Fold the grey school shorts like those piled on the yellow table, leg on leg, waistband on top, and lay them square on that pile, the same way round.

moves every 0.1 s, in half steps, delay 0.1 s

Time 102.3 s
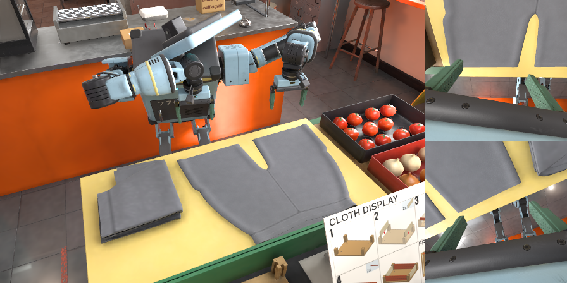C540 R481678491500600501401500485110e407634473 L569676509499600499401499485110e598633580

hold
E500494
E500478
E500454
E500426
E500399
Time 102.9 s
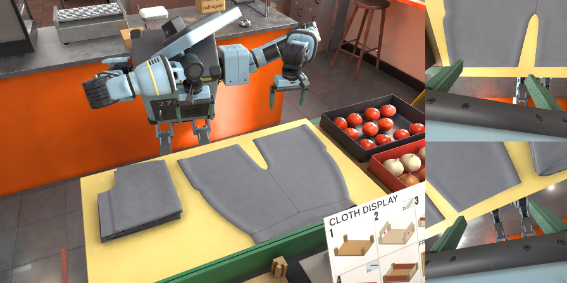C540 R481678491500600501401500485110e407634473 L569676509499600499401499485110e598633580

E500376
E457399
E402439
E356475
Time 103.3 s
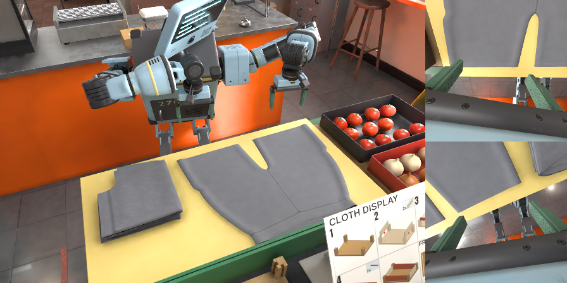C540 R481678491500600501401500485110e407634473 L569676509499600499401499485110e598633580

E336492
E351517
E404566
E454603
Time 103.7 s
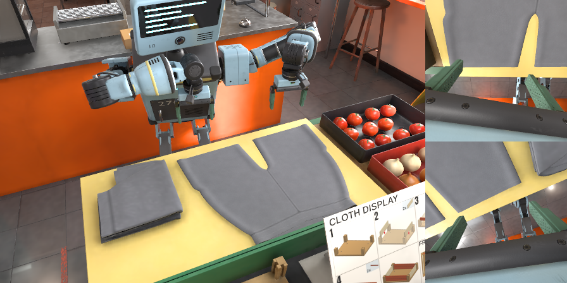C540 R481678491500600501401500485110e407634473 L569676509499600499401499485110e598633580

E485616
E496604
E499581
E500553
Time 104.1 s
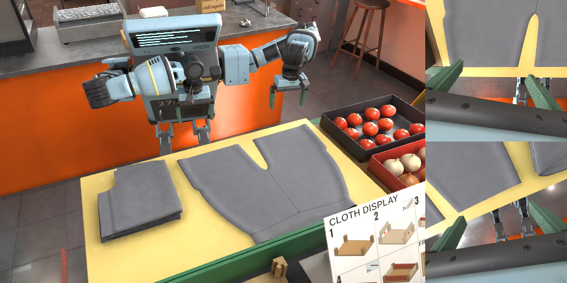C540 R481678491500600501401500485110e407634473 L569676509499600499401499485110e598633580

hold
hold
hold
hold
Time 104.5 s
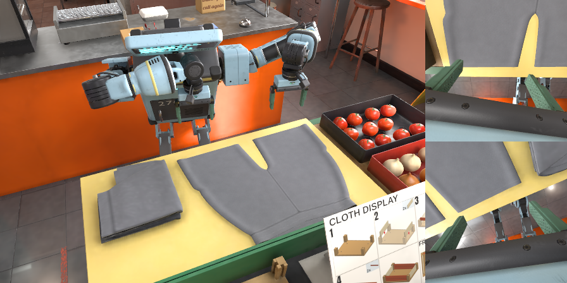C540 R481678491500600501401500485110e407634473 L569676509499600499401499485110e598633580

hold
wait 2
R493504479496502499497
R488508456494502499492
R485512439492504501500
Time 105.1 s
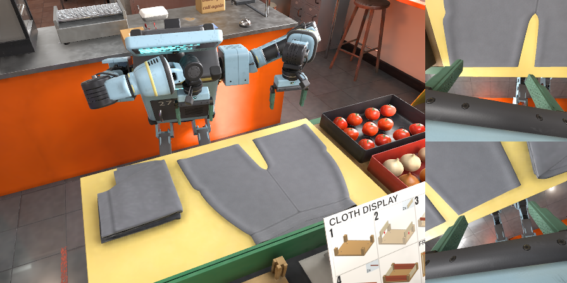C540 R480678487500600499401500486102e405635472 L569676509499600499401499485110e598633580

R482514431490504500495
R479514424490504500500
R478516418488506500494
R477516410486506500500
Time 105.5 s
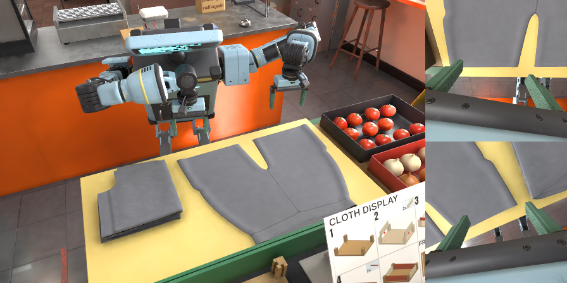C540 R476682470500600491401499490091e399637471 L569676509499600499401499485110e598633580

R476518405486506498493e474510496
R473518399486506498500e474506498
R473518397484506500494
R472518393484506500500
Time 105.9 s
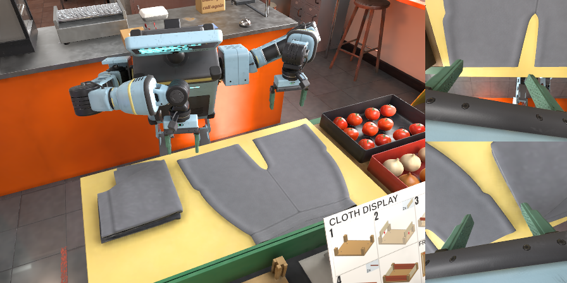C540 R470686448500598480400499494078e394640470 L569676509499600499401499485110e598633580

R472520393484508500493
R472520393484508500500
R473518395484506500494
R475518397484506500500
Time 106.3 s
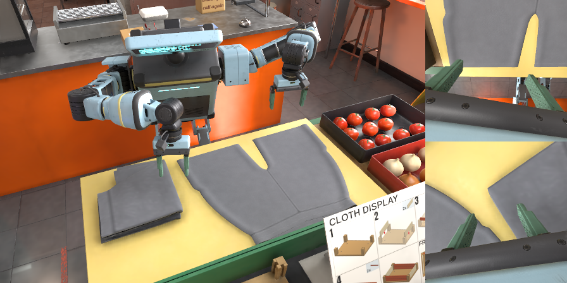C540 R464691425499595470400499500065e393644469 L569676509499600499401499485110e598633580

R476516403484506500494
R477516410486506500500
R479514414486506498496
R482512420486504498500
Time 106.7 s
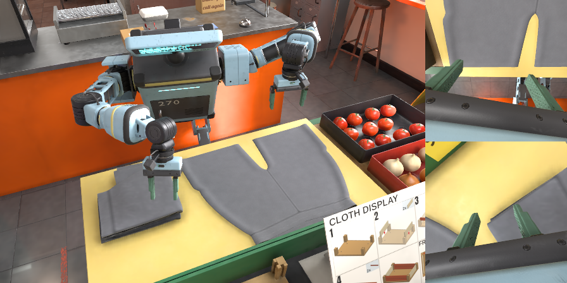C540 R459694405497592460400499505055e395648468 L569676509499600499401499485110e598633580

R484512431488504500497
R487510439490504500500
R489508450492502499500
R494504471
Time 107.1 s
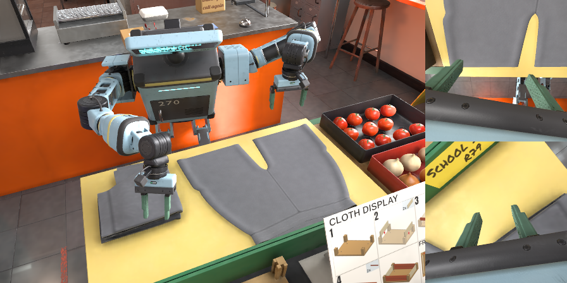C540 R456697391496589454400500507052e400651468 L569676509499600499401499485110e598633580

hold
R502498500498500500500
hold
R500500500
